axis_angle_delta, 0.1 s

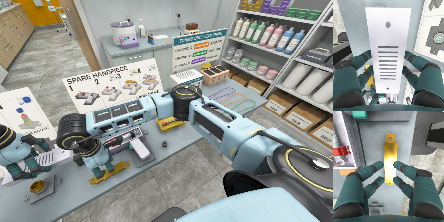R 388 70 62, 0 -1 -100, -100 -1 0, 18, tips 19 -17 131, 19 17 131, -19 18 131, -19 -17 131. L 472 246 122, 0 0 -100, 100 0 0, 52, tips 18 33 131, 19 -35 131, -19 -35 131, -19 33 131. Base. Camera 124 -37 536, 61 -34 -72, -49 -87 0

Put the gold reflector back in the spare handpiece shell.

right position: -0.6 0.4 -1.4; rotation: 0.76 0.63 0.13 0.4; gripper: 1.8; thumb: 0.0 0.0 0.0; index: 0.0 -0.1 0.0; middle: 0.0 -0.1 0.0; ring: 0.0 0.0 0.0
left position: 0.0 0.0 0.0; rotation: 1.00 -0.06 0.04 0.1; gripper: 3.8; thumb: 0.0 -1.2 -0.2; index: 0.1 2.1 -0.4; middle: 0.1 2.1 -0.4; ring: 0.1 -2.0 -0.4
base: 0.0 0.0 0.0
